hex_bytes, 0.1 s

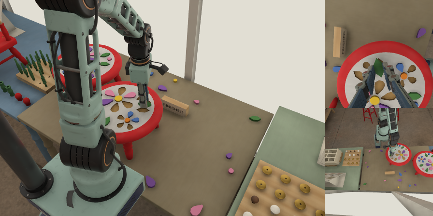R -74 704 706, 1 100 0, -12 0 -99, 22. Base. Camera 917, -1 73 69, 100 1 0

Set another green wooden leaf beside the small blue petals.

7EF806824800800800FFF800800800
